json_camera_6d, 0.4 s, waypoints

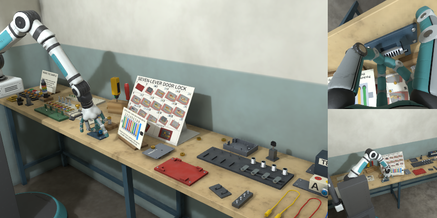R -351 108 1764, 22 83 51, 49 -55 68, 0, tips 0 -6 132, 89 -29 145, 7 4 132, -6 5 132, -89 -29 145. Base. Camera 750, -5 -94 -35
{"arm": {"position": [-0.351, 0.108, 1.764], "rotation": [-0.846, -0.097, 0.525, 0.486, -0.546, 0.682], "gripper": 0.000, "thumb": [0.000, -0.006, 0.132], "index": [0.089, -0.029, 0.145], "middle": [0.007, 0.004, 0.132], "ring": [-0.006, 0.005, 0.132], "little": [-0.089, -0.029, 0.145]}, "base": [0.000, 0.000, 0.000]}

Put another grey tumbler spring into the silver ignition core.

{"arm": {"position": [-0.350, 0.111, 1.767], "rotation": [-0.846, -0.097, 0.524, 0.486, -0.546, 0.682], "gripper": 0.000, "thumb": [0.000, 0.003, 0.125], "index": [0.090, -0.029, 0.145], "middle": [-0.005, -0.006, 0.118], "ring": [0.004, -0.006, 0.119], "little": [-0.090, -0.029, 0.145]}, "base": [0.000, 0.000, 0.000]}
